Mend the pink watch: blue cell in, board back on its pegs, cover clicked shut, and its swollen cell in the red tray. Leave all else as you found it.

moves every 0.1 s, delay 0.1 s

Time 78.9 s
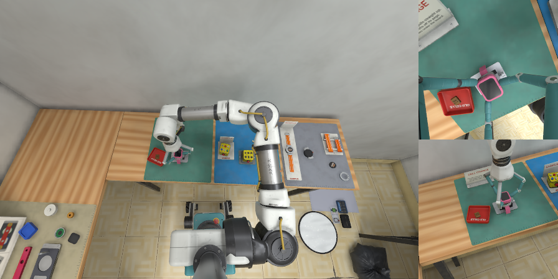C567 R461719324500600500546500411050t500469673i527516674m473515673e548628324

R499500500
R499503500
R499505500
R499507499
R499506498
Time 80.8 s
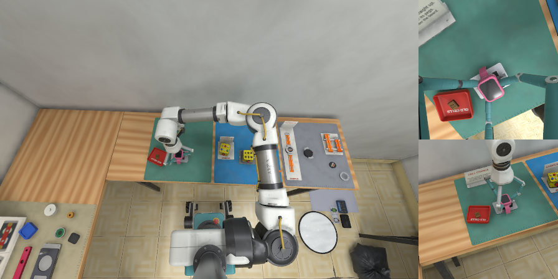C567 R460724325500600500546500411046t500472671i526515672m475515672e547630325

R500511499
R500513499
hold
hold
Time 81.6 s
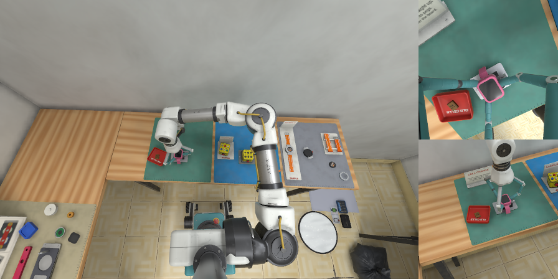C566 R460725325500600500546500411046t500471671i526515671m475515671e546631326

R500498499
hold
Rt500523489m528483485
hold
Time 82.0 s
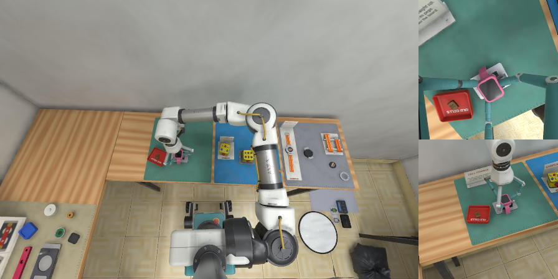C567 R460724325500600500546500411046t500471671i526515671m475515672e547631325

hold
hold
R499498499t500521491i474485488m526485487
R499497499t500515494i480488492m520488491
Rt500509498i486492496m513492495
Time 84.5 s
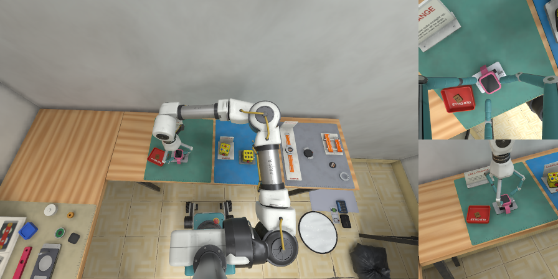C567 R460716325500600500546500411056t500466680i530517680m470518680e548627324

R499496499t500497507i503502508m497501507
R499492498t500491519i507504520m493504519
R499484498t500489517i510506517m490506517
R501476497t500486509i513507510m487507510
R504467495t500488502i510506502m490506502
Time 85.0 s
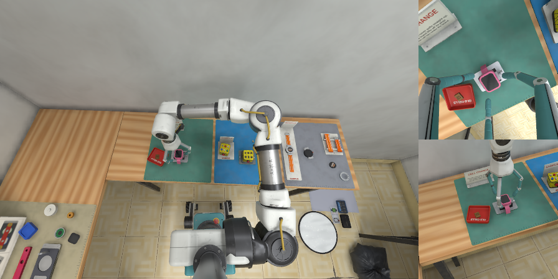C567 R460714324500600500546500411080t500454699i540523698m460523698e548626324

R507460492
R509460489
R511464488t500499500
R510473488
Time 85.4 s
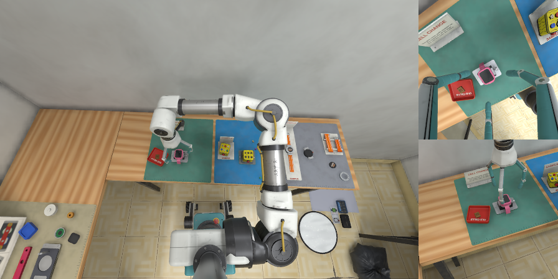C567 R463702322500600500546501411099t500444700i548528699m452528699e551620322

R508481491
R505489494
hold
hold
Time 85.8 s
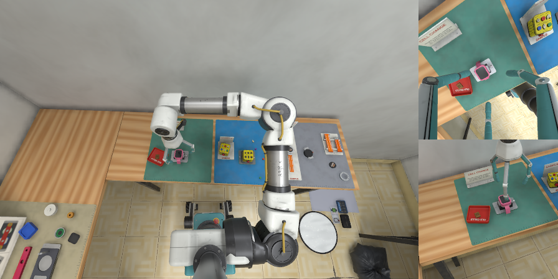C567 R465696320500600500546500411099t500444700i548528699m451528699e554616321

hold
hold
hold
hold
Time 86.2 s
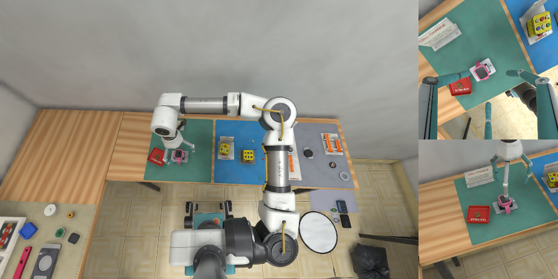C567 R466696320500600500546500411099t500444700i548528699m451528699e554616321

hold
hold
hold
hold
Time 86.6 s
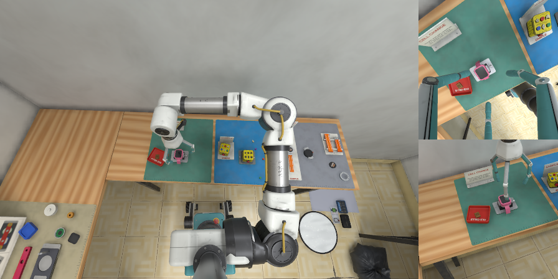C567 R466696320500600500546500411099t500444700i548528699m451528699e554616321

done
